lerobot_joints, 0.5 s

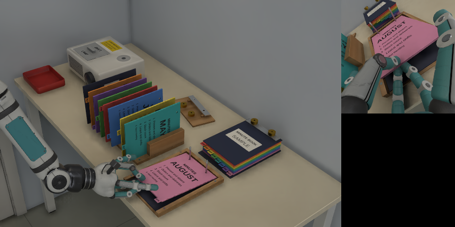R joints 53 78 73 136 48 12, 630 -550 789, 89 -33 -33, -36 -3 -93, 1, tips 0 -7 145, 89 -29 145, 5 9 147, -6 7 147, -89 -29 145. Torso joints 708. Base. Camera 1 -1399 1756, 54 62 -57, 76 -65 1
{"j1.pos": 53.4, "j2.pos": 78.0, "j3.pos": 73.4, "j4.pos": 136.1, "j5.pos": 48.1, "j6.pos": 11.6, "grip.pos": 1, "thumb_x.pos": 0.0, "thumb_y.pos": -6.6, "thumb_z.pos": 144.9, "index_x.pos": 89.3, "index_y.pos": -29.2, "index_z.pos": 144.6, "middle_x.pos": 4.7, "middle_y.pos": 8.7, "middle_z.pos": 146.9, "ring_x.pos": -6.0, "ring_y.pos": 7.2, "ring_z.pos": 146.9, "little_x.pos": -88.7, "little_y.pos": -29.1, "little_z.pos": 144.8, "t1.pos": 707.7, "forward.pos": 0.0, "left.pos": 0.0, "turn_left.pos": 0.0}

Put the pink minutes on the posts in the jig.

{"j1.pos": 53.4, "j2.pos": 78.0, "j3.pos": 73.3, "j4.pos": 136.0, "j5.pos": 48.0, "j6.pos": 11.6, "grip.pos": 6, "thumb_x.pos": 0.0, "thumb_y.pos": -11.9, "thumb_z.pos": 145.5, "index_x.pos": 91.3, "index_y.pos": -29.2, "index_z.pos": 143.6, "middle_x.pos": 7.0, "middle_y.pos": 12.8, "middle_z.pos": 146.8, "ring_x.pos": -8.5, "ring_y.pos": 11.1, "ring_z.pos": 146.8, "little_x.pos": -90.7, "little_y.pos": -29.1, "little_z.pos": 143.8, "t1.pos": 707.7, "forward.pos": 0.1, "left.pos": -0.2, "turn_left.pos": 0.0}
